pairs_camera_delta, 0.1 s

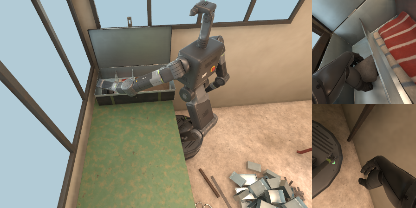R 452 -24 1893, 25 72 65, -65 -38 66, 16, tips 15 31 125, 21 62 126, 4 62 125, -13 62 122, -27 65 110. L -433 -112 1524, 0 64 77, 25 75 -62, 76, tips 15 -1 125, 21 -92 125, 4 -92 125, -13 -93 122, -27 -93 108. Base. Camera 1933, 0 -64 -77

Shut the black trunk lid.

R: position x=+0 y=+0 z=+0 grip=-1 thumb thumb_x=+0 thumb_y=-1 thumb_z=+0 index index_x=+0 index_y=+0 index_z=+0 middle middle_x=+0 middle_y=+0 middle_z=+0 | L: position x=+0 y=-1 z=-1 grip=+1 thumb thumb_x=+0 thumb_y=+0 thumb_z=+0 index index_x=+0 index_y=+0 index_z=+0 middle middle_x=+0 middle_y=+0 middle_z=+1 ring ring_x=+0 ring_y=+0 ring_z=+0 little little_x=+0 little_y=-1 little_z=+0 | base forward=+0 left=+0 turn_left=+0.0
